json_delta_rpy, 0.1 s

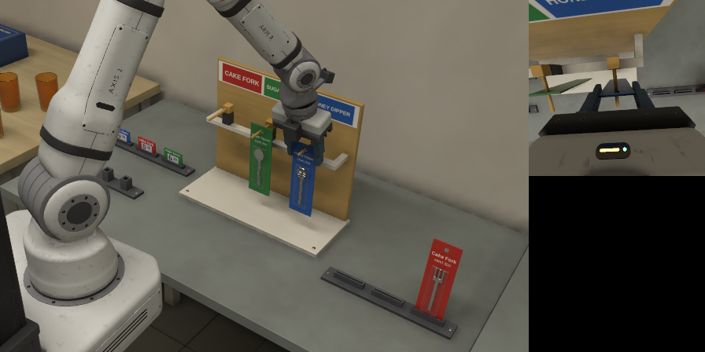R 535 -197 214, 29 -3 -96, -10 -100 0, 55. Camera -557 -663 933, 74 38 -55, 48 -87 5

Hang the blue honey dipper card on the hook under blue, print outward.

{"arm": {"position": {"x": 2.7, "y": -0.1, "z": -0.5}, "grip": 0.47}}
